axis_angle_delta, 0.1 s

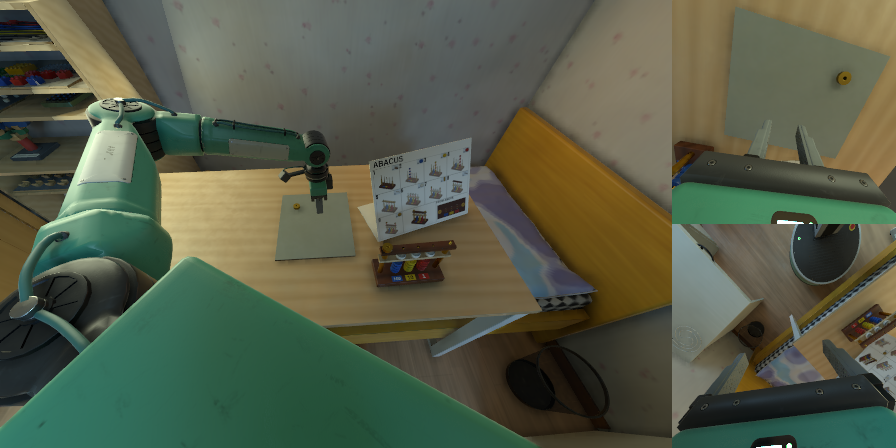R 375 -418 464, 0 0 -100, 0 100 0, 110. L 554 317 126, 0 0 -100, 82 58 0, 36. Base. Head 27 51. Camera 122 34 661, 56 29 -78, 45 -89 0

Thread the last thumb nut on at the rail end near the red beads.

right position: 0.0 0.0 0.0
left position: 0.5 1.5 -0.5; rotation: 0.00 0.01 1.00 9.1
base: 0.0 0.0 0.0
head: -0.2 0.0
